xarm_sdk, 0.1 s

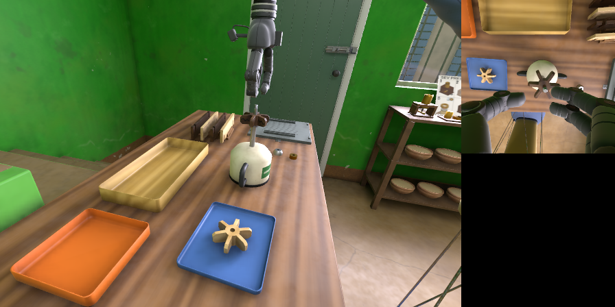R 745 -63 276, -1 1 -100, 7 -100 -1, 41, tips 0 -33 159, 15 31 160, -15 31 161. Camera 584 529 394, 32 -84 -45, -92 -38 5
arm.set_servo_cartesian([745.3, -63.3, 276.1, -179.6, 0.3, 4.2])
arm.set_gripper_position(229)
arm.move_thumb(0.0, -32.8, 159.1)
arm.move_index(15.2, 30.6, 160.4)
arm.move_middle(-15.2, 31.0, 160.6)

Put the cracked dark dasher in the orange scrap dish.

arm.set_servo_cartesian([745.0, -63.7, 276.2, -179.6, 0.3, 4.2])
arm.set_gripper_position(511)
arm.move_thumb(0.0, -68.8, 179.1)
arm.move_index(15.2, 67.6, 179.4)
arm.move_middle(-15.2, 68.0, 179.6)
